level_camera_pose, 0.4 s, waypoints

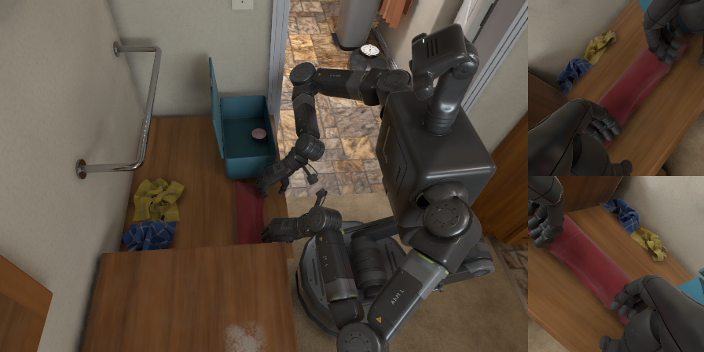R 65 985 670, -2 100 0, -97 -2 -23, 37, tips 15 21 124, 21 72 126, 4 72 125, -12 73 121, -28 75 110. L 84 984 497, -2 100 0, 97 2 -26, 37, tips 15 -21 124, 21 -72 125, 4 -73 125, -12 -73 121, -28 -75 109. Base. Camera 1021, 3 80 60, 100 -3 0
R516746417498600500403498477037t500500500i500500500m500500500r500500500l500500500 L521746374498600500597502474037t500500500i500500500m500500500r500500500l500500500 B500500500

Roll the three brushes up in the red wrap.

R518736415500600500402500482036m500499501 L523736374500600500594500467037i501500500
